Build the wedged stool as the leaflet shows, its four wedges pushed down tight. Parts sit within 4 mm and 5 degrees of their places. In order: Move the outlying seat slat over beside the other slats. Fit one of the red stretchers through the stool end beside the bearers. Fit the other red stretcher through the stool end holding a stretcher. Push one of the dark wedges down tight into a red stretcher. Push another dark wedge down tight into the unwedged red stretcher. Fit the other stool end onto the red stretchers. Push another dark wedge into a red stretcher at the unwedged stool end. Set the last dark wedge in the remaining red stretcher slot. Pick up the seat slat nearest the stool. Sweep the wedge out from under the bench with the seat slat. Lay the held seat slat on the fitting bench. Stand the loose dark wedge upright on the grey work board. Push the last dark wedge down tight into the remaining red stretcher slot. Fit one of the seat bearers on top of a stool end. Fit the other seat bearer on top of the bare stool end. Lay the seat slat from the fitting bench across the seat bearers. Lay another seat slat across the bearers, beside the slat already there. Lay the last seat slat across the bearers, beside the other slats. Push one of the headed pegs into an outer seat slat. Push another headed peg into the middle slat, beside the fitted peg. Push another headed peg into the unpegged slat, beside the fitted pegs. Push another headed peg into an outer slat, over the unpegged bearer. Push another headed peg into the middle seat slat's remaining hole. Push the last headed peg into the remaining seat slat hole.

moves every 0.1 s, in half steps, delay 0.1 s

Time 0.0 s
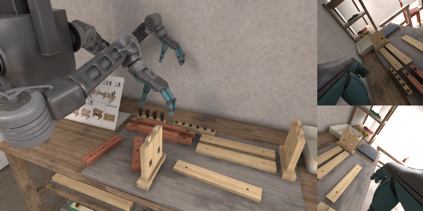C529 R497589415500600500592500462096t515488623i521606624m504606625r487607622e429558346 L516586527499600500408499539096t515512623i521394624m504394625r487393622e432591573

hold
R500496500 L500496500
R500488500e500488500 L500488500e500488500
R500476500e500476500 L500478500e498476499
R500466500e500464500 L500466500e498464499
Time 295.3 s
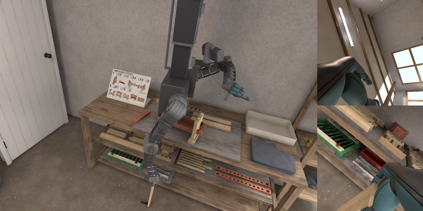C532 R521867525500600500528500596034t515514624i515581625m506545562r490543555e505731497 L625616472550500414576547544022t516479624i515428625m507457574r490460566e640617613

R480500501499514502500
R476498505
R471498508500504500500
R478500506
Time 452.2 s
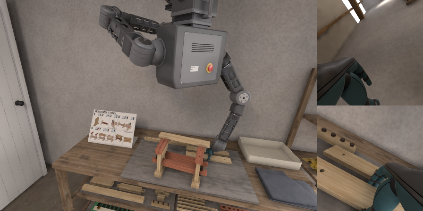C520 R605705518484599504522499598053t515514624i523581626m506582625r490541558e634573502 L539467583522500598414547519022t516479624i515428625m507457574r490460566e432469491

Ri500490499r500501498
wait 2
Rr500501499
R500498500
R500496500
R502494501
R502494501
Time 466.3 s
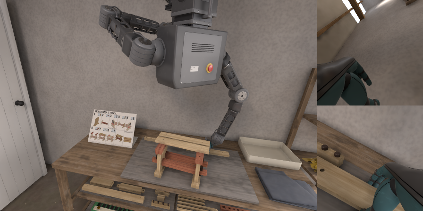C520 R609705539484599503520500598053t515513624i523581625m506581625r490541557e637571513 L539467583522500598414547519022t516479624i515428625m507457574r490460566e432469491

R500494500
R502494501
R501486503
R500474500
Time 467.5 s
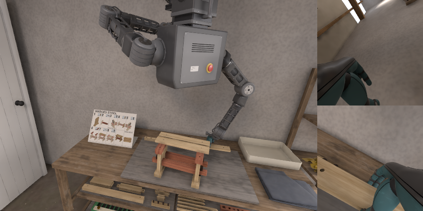C520 R609692539484599503521500598053t515513624i523581625m506581625r490542556e646562515 L539467583522500598414547519022t516479624i515428625m507457574r490460566e432469491

hold
hold
R488482488
R476462474500502500500
R464440459503502499500
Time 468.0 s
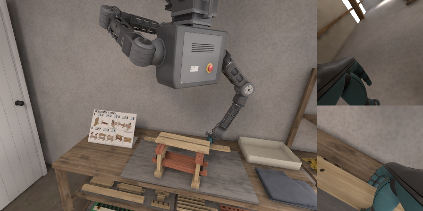C520 R608690538484599503521500598053t515513624i523581625m506581625r490542556e647560515 L539467583522500598414547519022t516479624i515428625m507457574r490460566e432469491

R455426451e522472499
R449418445503502499500e520472498
R447416444503502499500e517476492
R447414442503504499500e513482482
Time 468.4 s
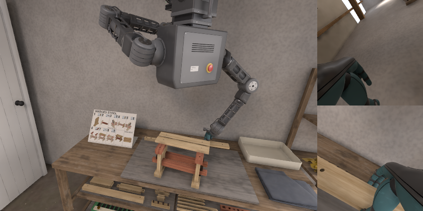C520 R599674528485599505522498597053t515513624i523581625m506581625r490542556e652554514 L539467583522500598414547519022t516479624i515428625m507457574r490460566e432469491

R447412442505502499500e511486478
R447414442505502499500
R445416441
R444416442503502499500
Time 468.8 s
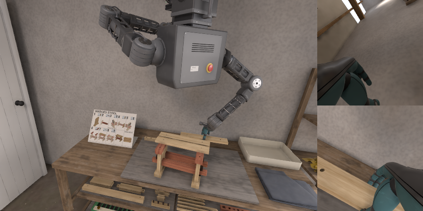C520 R588656516486599508524495597053t515513624i523581625m506581625r490542556e654551509 L539467583522500598414547519022t516479624i515428625m507457574r490460566e432469491

R441418439504504500500
R437428431504504500500
R432440428504502500500e473528432
R426456422505502499500e460538424
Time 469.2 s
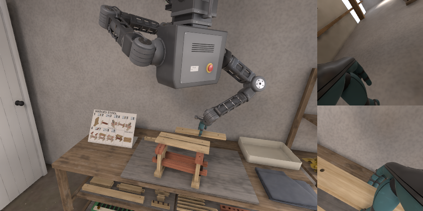C520 R575640502487599511527493596053t515513624i523581625m506581625r490542556e651554496 L539467583522500598414547519022t516479624i515428625m507457574r490460566e432469491

R423472418505504499500e444542415
R420490412505504499500e432542412
R421504414505502499500
R419512413505502499500t500519497i500490499r500501500
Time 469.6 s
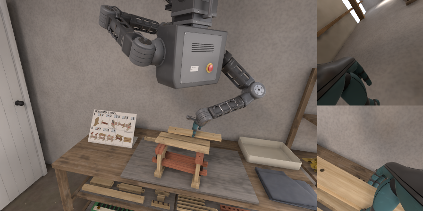C520 R559635485489598516529488595053t515513624i523581625m506581625r490542556e637563478 L539467583522500598414547519022t516479624i515428625m507457574r490460566e432469491

R421514414504504500500
R424514416503504499500
R431514425503502499500
R443518440503502499500
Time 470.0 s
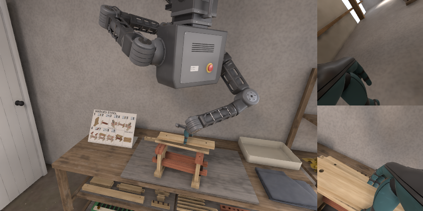C520 R543638468490598519531485594053t515513624i524581625m507581625r490543556e619568464 L539467583522500598414547519022t516479624i515428625m507457574r490460566e432469491

R461526457
R480532479
R494536491500500500500
R501524498
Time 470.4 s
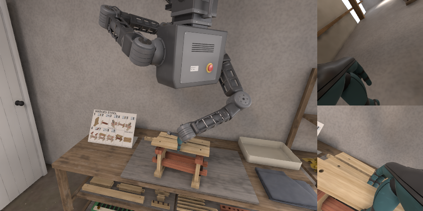C520 R536644460490597521532483593053t515513624i524581625m507581625r490543556e610570460 L539467583522500598414547519022t516479624i515428625m507457574r490460566e432469491

hold
hold
hold
hold
R502502501500504500500t502520497
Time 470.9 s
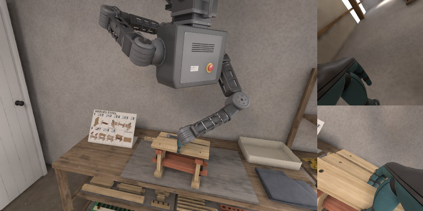C520 R536646460490597521532483593053t514513624i524581625m507581625r490543556e610570460 L539467583522500598414547519022t516479624i515428625m507457574r490460566e432469491

R502506501499506502500
hold
hold
hold
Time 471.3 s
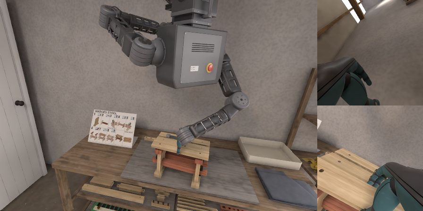C520 R536647460490597521534484593053t515513624i524581625m507581625r490543556e609570460 L539467583522500598414547519022t516479624i515428625m507457574r490460566e432469491

R501502498
R501506498
R501508498499502502500
R500506500
R500502500500500500500
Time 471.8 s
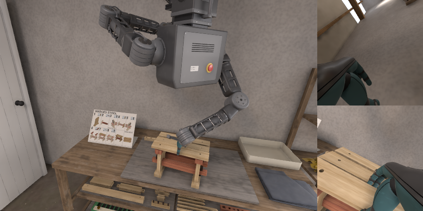C520 R536648460490597520535484592053t515513624i524581625m507581625r490543556e609570460 L539467583522500598414547519022t516479624i515428625m507457574r490460566e432469491

Rt502515499i499493500m499492499
Rt500505500i500498500m500497500
Rt500499500i500501500m500501500
Rt500497500i500503500m500503500
Rt500497500i500503500m500503500
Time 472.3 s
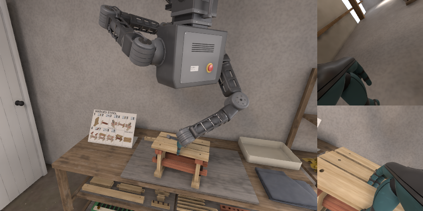C520 R536648460490597520535484592056t515512624i524582625m507582625r490543556e609570460 L539467583522500598414547519022t516479624i515428625m507457574r490460566e432469491

hold
Rt500498500r500499502
R500490500t500499500r500498504
R500480500
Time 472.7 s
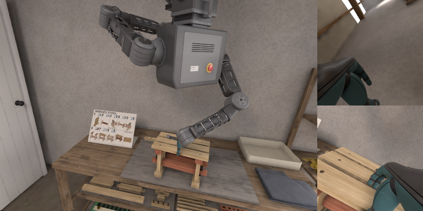C520 R536647460490597521535484592061t515509624i524585625m506585625r490542559e609570460 L539467583522500598414547519022t516479624i515428625m507457574r490460566e432469491

R500472500r500499504
R500470500r500499504
R500466500r500499505
R500466500
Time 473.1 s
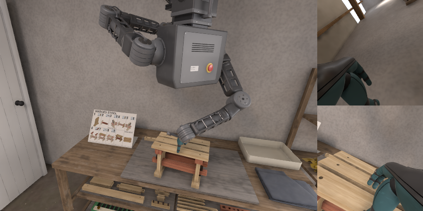C520 R536641460490597520535484592061t515509624i524585625m506585625r490540563e611569459 L539467583522500598414547519022t516479624i515428625m507457574r490460566e432469491

R500478500r500500503
R500492500
hold
hold
R500500523t500512500i500488500m500488500e507510516
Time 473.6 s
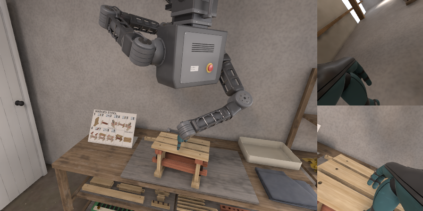C520 R536638460490597521535484592061t515509624i524585625m506585625r490540566e612568459 L539467583522500598414547519022t516479624i515428625m507457574r490460566e432469491

R498500550498498499500
R497500578495496497500t500511500i500488500m500488500
R496498591494496494500t500508500
R497498606494498494500t500503500i500496500m500496500
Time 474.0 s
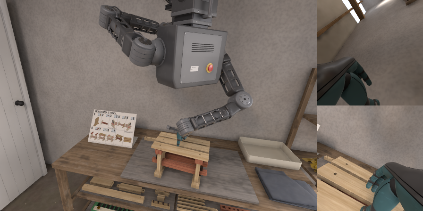C520 R536638471491598518533486593037t515520625i524572625m506572626r490540566e616571465 L539467583522500598414547519022t516479624i515428625m507457574r490460566e432469491

R495500612496498495500t500503500
R497502613496496495500t500502499i499497499m500497499
R497504613494496494500t501509498i499495499m500495498r500500498
R495510612493496496500t500501500i500499500m499500500r500499500e505522550
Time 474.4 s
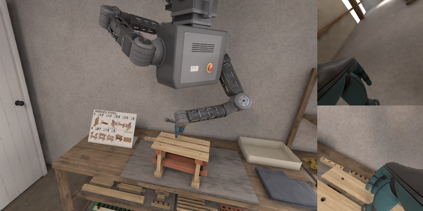C520 R535638494495599514530488595029t515524624i524568625m506568625r490540566e619574474 L539467583522500598414547519022t516479624i515428625m507457574r490460566e432469491

R494518609494496494500i500501501m500501501r500500501e498524553
R495528607494496494500r500500501
R498538604494496494500
R498550599495496497500
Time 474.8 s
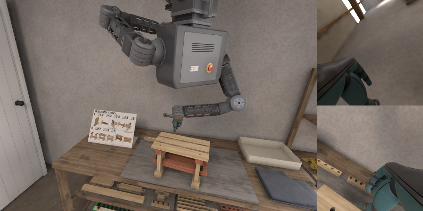C520 R534643517498600509527492596028t515525624i523568626m506568625r490540566e618579484 L539467583522500598414547519022t516479624i515428625m507457574r490460566e432469491

R498558595495498497500
R499562591496498495500
R498566588496498495500e475522553
R496568587495498497500
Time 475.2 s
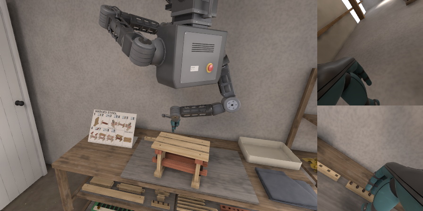C520 R534655536501600505524494597028t515525624i523569626m506568626r490540566e613584494 L539467583522500598414547519022t516479624i515428625m507457574r490460566e432469491

R498568588495496497500
R496566587495496497500
R499566586496498495500
R498562581496498495500
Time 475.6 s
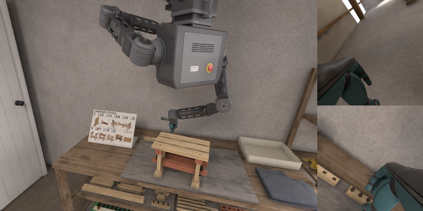C520 R533670554504600502522497597028t515525624i523569626m506568626r490540566e605587505 L539467583522500598414547519022t516479624i515428625m507457574r490460566e432469491

R498554569495498497500
R498540553
R499528537498498499500
R501516517
